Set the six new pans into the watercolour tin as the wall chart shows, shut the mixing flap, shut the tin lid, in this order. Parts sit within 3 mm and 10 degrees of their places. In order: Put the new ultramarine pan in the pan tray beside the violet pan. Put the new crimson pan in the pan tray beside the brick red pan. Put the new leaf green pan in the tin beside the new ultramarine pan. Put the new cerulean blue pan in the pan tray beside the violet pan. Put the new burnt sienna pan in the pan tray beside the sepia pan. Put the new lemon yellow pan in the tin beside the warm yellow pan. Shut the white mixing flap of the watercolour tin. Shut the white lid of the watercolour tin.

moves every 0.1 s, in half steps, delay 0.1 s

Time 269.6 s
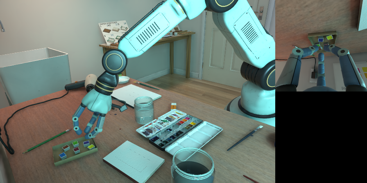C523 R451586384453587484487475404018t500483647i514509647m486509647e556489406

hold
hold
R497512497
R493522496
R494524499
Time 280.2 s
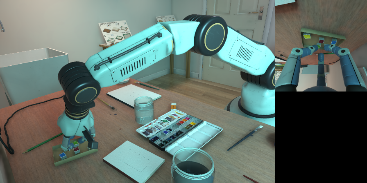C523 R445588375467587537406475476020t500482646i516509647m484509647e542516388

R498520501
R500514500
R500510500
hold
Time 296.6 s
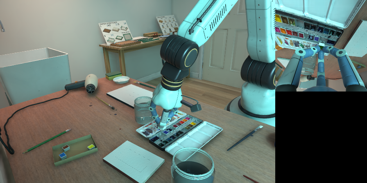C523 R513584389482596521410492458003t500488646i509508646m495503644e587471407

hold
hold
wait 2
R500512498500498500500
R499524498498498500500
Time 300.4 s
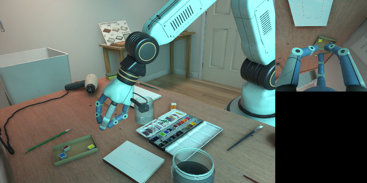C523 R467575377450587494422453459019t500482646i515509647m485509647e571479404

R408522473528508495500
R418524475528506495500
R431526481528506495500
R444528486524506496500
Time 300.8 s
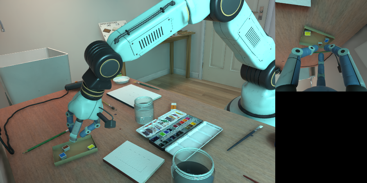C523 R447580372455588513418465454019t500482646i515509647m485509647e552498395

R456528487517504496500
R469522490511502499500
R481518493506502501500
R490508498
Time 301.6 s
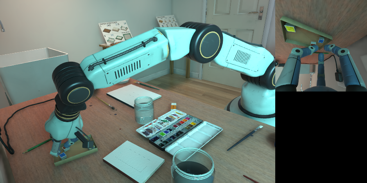C523 R436587369458587528416475453019t500482646i515509647m485509647e540520388

hold
R496510501
R491522504
R493526504
R498520501
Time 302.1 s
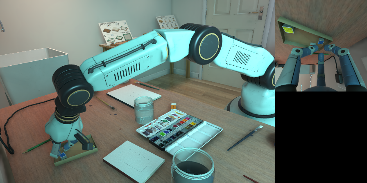C523 R435589369458587528416475453019t500482646i515509647m485509647e539521388

R500514500
R500510500
hold
hold
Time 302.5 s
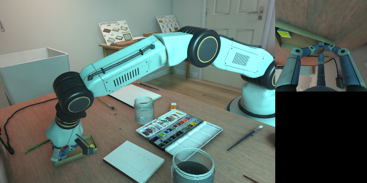C523 R435593370458587528416475453019t500482646i515509647m485509647e539523388

hold
Rt500504500i495497499m504498500
hold
Rt500504501i495497500m504497500
Rt500504500m504498500
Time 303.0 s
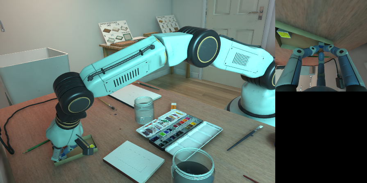C523 R435593370458587528416475453012t500486646i511507646m488507647e539523388

Rt500503499i496498498m504498498
Rt500505498i494496497m507496497
hold
R500498500
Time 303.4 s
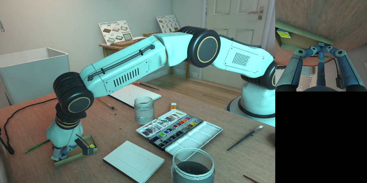C523 R435593370458587528416475453004t500488647i508507646m493504645e539523388

R500494500i496495497
R500488500m501500499
R500482500
R500474500
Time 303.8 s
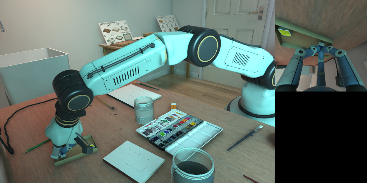C523 R435591370458587528416475453003t500488647i508507646m495502644e539522388

R500472500
R500476500
R500486500
hold
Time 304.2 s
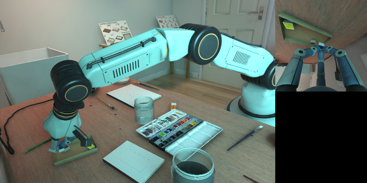C523 R435586370458587528416475453003t500488647i508507646m495503644e539521389

hold
hold
hold
R519488507494498500500
R538478514487496501500
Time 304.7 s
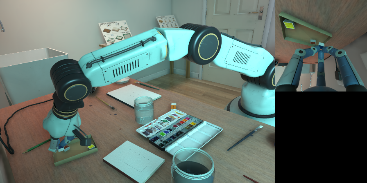C523 R435585370458587528416475453003t500488647i508507646m495503644e539521389

R557470520479494503500
R568478523472492505500
R581480529469492509500
R593484534467492508500
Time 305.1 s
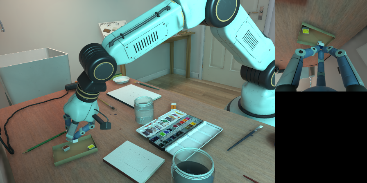C523 R448580374454588510420463454003t500488647i508507646m494503644e551498396

R601490534469492507500
R605494534476492506500
R605498534483494502500
R605500534
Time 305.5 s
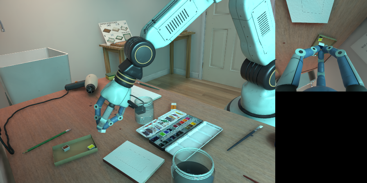C523 R469577380448584489425448459003t500488647i508507646m494503644e571479405

R603502532502500492500
R602504530510500486500
R598508529518502478500
R596510528525504473500
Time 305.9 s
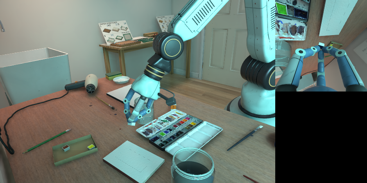C523 R492577387453588491422454457003t500488647i508507646m494503644e588470410

R586512526528504472500
R579514524528504472500
R569516521525506473500
R559516519522504477500
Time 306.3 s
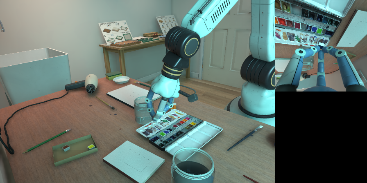C523 R512580393470595509415478453003t500488647i508507646m494503644e595468412

R546516514517502480500
R536516511513502483500
R525514508509502490500
R516510504505502495500
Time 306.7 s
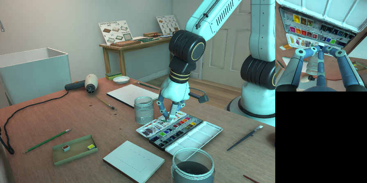C523 R522583397483597520412495453003t500488647i508507646m494503644e595468411

R508506502503502497500
hold
R500502500500500498500
hold
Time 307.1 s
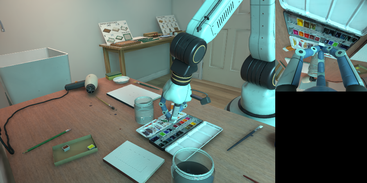C523 R523584397485596522411497454003t500488647i508507646m494503644e594468411

hold
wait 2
R500510500492500508500
R502518500486502515500
R503518503485504517500
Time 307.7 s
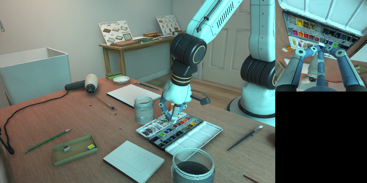C523 R523585397484597520411495454003t500488647i508507646m494503644e594468411

R503516503486504515500
R501512502
R502508500
R502506500
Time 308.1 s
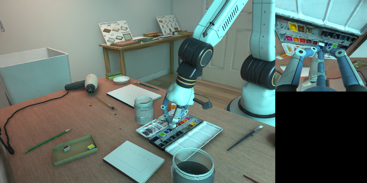C523 R523589397474596512412482457003t500488647i508507646m494503644e597467412

R503502503502498499500
R500502500509496490500
R495504497514496485500
R495506497514496487500
